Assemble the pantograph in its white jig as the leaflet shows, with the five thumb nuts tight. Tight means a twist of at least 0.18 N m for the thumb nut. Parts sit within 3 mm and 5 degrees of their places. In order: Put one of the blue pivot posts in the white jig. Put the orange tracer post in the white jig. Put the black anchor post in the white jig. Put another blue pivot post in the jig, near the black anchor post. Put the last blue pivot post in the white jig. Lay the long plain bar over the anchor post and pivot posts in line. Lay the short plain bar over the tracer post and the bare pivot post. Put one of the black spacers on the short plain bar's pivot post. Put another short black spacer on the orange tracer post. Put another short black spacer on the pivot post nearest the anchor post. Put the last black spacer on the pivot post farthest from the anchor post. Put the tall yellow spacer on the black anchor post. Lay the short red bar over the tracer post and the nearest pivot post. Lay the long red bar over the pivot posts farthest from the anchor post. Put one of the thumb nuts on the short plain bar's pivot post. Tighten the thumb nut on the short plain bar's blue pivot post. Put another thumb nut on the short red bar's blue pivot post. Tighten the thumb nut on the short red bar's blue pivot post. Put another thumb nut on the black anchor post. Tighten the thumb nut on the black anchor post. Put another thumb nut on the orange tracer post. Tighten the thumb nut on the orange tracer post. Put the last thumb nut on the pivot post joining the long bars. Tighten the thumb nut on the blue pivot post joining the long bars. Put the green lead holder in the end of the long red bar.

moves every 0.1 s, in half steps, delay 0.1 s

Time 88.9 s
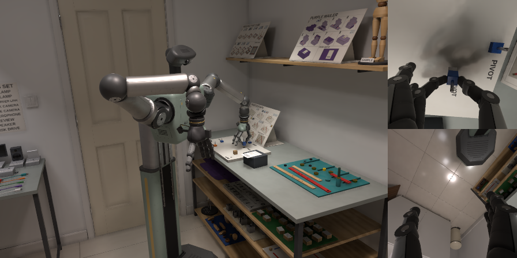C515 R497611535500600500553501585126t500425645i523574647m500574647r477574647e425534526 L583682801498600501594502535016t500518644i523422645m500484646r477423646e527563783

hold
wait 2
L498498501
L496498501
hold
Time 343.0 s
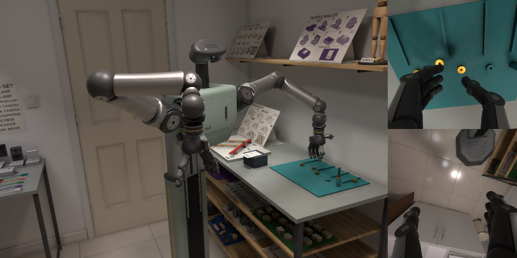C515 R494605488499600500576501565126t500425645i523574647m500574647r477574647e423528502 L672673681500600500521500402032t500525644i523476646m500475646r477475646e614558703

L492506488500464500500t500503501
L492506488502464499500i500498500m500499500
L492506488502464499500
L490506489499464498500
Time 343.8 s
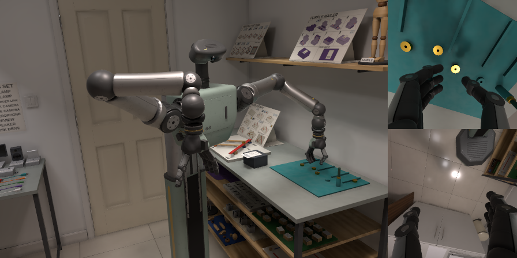C515 R494605488499600500576501565126t500425645i523574647m500574647r477574647e423528502 L670677676500600501569500428036t500527645i523474646m500474646r477474646e615561702

L492516488500466500500
L492520490500470500500
L494526494500480500500
L496530495500488500500
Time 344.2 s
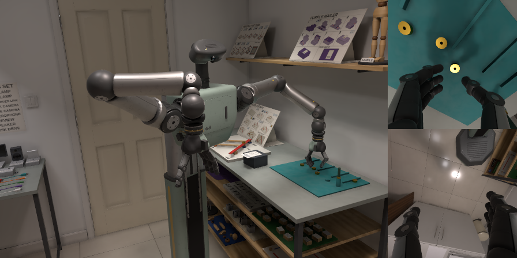C515 R494605488499600500576501565126t500425645i523574647m500574647r477574647e423528502 L669682674500600501583501444036t500527645i523474646m500474646r477474646e617564701

L497520499
hold
hold
hold
L503512503
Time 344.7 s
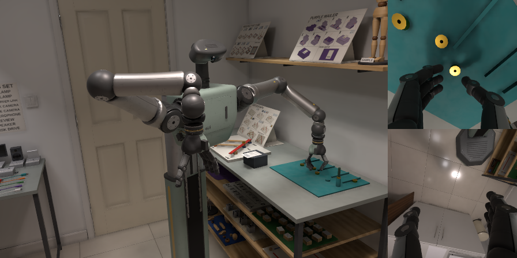C515 R494605488499600500576501565126t500425645i523574647m500574647r477574647e423528502 L669685674500600501584500446036t500527645i523474646m500474646r477474646e617565701

L510526505
L509530503
L503524503
L498514501
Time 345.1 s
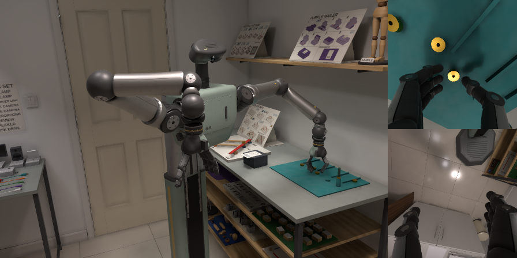C515 R495605488499600500576501565126t500425645i523574647m500574647r477574647e423528502 L671690674500600501584501446036t500527645i523474646m500474646r477474646e620569699

hold
hold
L498498501t500499500i500501500m500501500r500501500
Lt500495500i500505500m500504500r500504500
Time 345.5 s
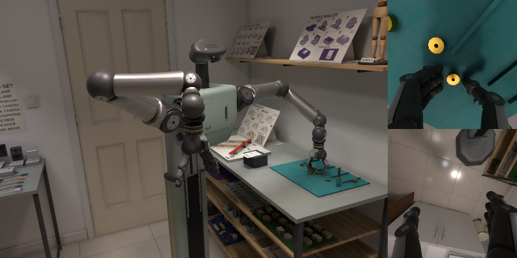C515 R494605488500600500576501565126t500425645i523574647m500574647r477574647e423528502 L670691674500600501584501446036t500527645i523474646m500474646r477474646e620570698

Lt500492500i500508500m500508500r500508500
Lt500495500i500506500m500504500r500506500
Lt500495500i500504500m500504500
Lt500495500i500504500m500504500r500504500
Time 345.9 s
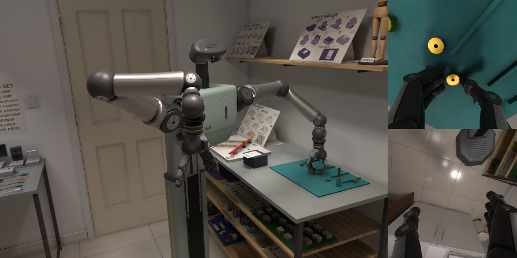C515 R495605488499600500576501565126t500425645i523574647m500574647r477574647e423528502 L671692675500600501584501446025t500522645i523480646m500480646r477480646e620570698

Lt500496499i500501500m500502500r500501500
Lt500492497i500503499m500504499r500503499
L498496501t500489495i500504498m500506497r500504498
L498488501t500490496m500507498
